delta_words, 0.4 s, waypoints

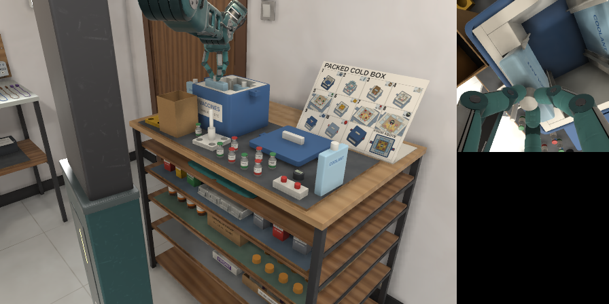R -45 341 1378, -1 100 -1, 96 1 -29, 14, tips 0 -18 152, 9 5 151, -15 9 152. Base. Camera 1438, 0 44 90, 100 0 0

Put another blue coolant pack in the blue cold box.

R left 2 down 34 near 2 tipaway 0 close 14t500524486i477488484m530484478 B500500500
